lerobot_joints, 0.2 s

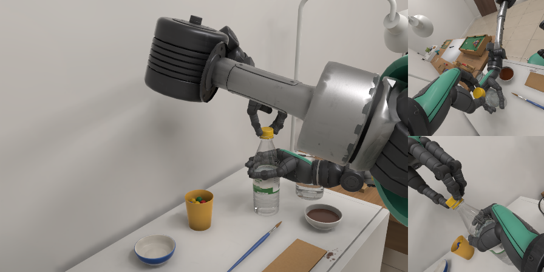R joints 61 -4 -85 55 -123 -9 -101, 522 305 117, -15 97 -17, 98 17 10, 20, tips 16 25 123, 21 64 124, 4 55 124, -12 63 119, -28 83 110. L joints -55 120 56 84 139 -64 -67, 525 277 217, 1 -1 -100, -24 97 -1, 22, tips 20 -28 124, 22 -66 125, 5 -64 124, -10 -43 56, -22 -42 51. Torso joints 260. Camera -345 477 548, 93 -6 -36, -7 -100 -2
{"right_j1.pos": 61.3, "right_j2.pos": -4.2, "right_j3.pos": -84.7, "right_j4.pos": 55.4, "right_j5.pos": -122.6, "right_j6.pos": -8.6, "right_j7.pos": -101.2, "right_grip.pos": 21, "right_thumb_x.pos": 15.7, "right_thumb_y.pos": 24.5, "right_thumb_z.pos": 123.0, "right_index_x.pos": 21.0, "right_index_y.pos": 63.5, "right_index_z.pos": 124.2, "right_middle_x.pos": 4.4, "right_middle_y.pos": 55.4, "right_middle_z.pos": 123.7, "right_ring_x.pos": -12.3, "right_ring_y.pos": 63.3, "right_ring_z.pos": 119.1, "right_little_x.pos": -27.8, "right_little_y.pos": 83.3, "right_little_z.pos": 109.6, "left_j1.pos": -55.0, "left_j2.pos": 119.7, "left_j3.pos": 55.6, "left_j4.pos": 84.3, "left_j5.pos": 139.2, "left_j6.pos": -64.3, "left_j7.pos": -67.3, "left_grip.pos": 23, "left_thumb_x.pos": 20.1, "left_thumb_y.pos": -28.0, "left_thumb_z.pos": 124.0, "left_index_x.pos": 22.3, "left_index_y.pos": -66.4, "left_index_z.pos": 125.3, "left_middle_x.pos": 5.1, "left_middle_y.pos": -63.8, "left_middle_z.pos": 124.4, "left_ring_x.pos": -10.3, "left_ring_y.pos": -43.2, "left_ring_z.pos": 55.8, "left_little_x.pos": -22.1, "left_little_y.pos": -41.7, "left_little_z.pos": 50.7, "t1.pos": 259.7}

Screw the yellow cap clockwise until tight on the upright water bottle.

{"right_j1.pos": 63.7, "right_j2.pos": -4.2, "right_j3.pos": -88.6, "right_j4.pos": 54.4, "right_j5.pos": -122.1, "right_j6.pos": -10.3, "right_j7.pos": -97.3, "right_grip.pos": 5, "right_thumb_x.pos": 15.3, "right_thumb_y.pos": 46.1, "right_thumb_z.pos": 117.9, "right_index_x.pos": 20.4, "right_index_y.pos": 52.3, "right_index_z.pos": 121.3, "right_middle_x.pos": 4.7, "right_middle_y.pos": 48.4, "right_middle_z.pos": 120.2, "right_ring_x.pos": -12.0, "right_ring_y.pos": 58.6, "right_ring_z.pos": 117.4, "right_little_x.pos": -27.8, "right_little_y.pos": 83.9, "right_little_z.pos": 109.6, "left_j1.pos": -55.4, "left_j2.pos": 120.3, "left_j3.pos": 55.8, "left_j4.pos": 83.5, "left_j5.pos": 139.6, "left_j6.pos": -65.8, "left_j7.pos": -69.0, "left_grip.pos": 7, "left_thumb_x.pos": 8.9, "left_thumb_y.pos": -61.0, "left_thumb_z.pos": 110.0, "left_index_x.pos": 21.5, "left_index_y.pos": -48.3, "left_index_z.pos": 119.6, "left_middle_x.pos": 5.7, "left_middle_y.pos": -51.9, "left_middle_z.pos": 119.0, "left_ring_x.pos": -10.7, "left_ring_y.pos": -42.6, "left_ring_z.pos": 55.6, "left_little_x.pos": -21.6, "left_little_y.pos": -41.5, "left_little_z.pos": 50.9, "t1.pos": 259.6}
